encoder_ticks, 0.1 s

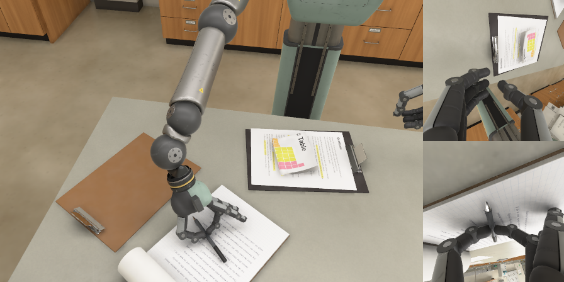R joints 85 16 -134 20 -24 52 4, 813 -265 14, 30 41 -86, -67 73 11, 3, tips 0 -13 129, 23 95 135, 0 8 131, -23 90 139. L joints 122 60 -122 119 -54 28 -118, 465 192 158, -2 -48 -88, -3 -88 48, 15, tips 0 17 145, 23 -15 147, 0 -15 147, -23 -15 147. Torso joints 781. Camera 1222 -184 781, -68 -12 -73, -17 99 0
3013,2229,528,2277,1769,2639,2098,3,0,-13,129,23,95,135,0,8,131,-23,90,139,3440,2736,659,3399,1429,2364,704,15,0,17,145,23,-15,147,0,-15,147,-23,-15,147,781

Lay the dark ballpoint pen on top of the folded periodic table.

3009,2226,524,2269,1775,2641,2101,0,0,-10,127,23,92,138,0,1,127,-23,88,140,3440,2736,659,3399,1429,2364,704,14,0,17,145,23,-15,147,0,-16,147,-23,-15,147,781
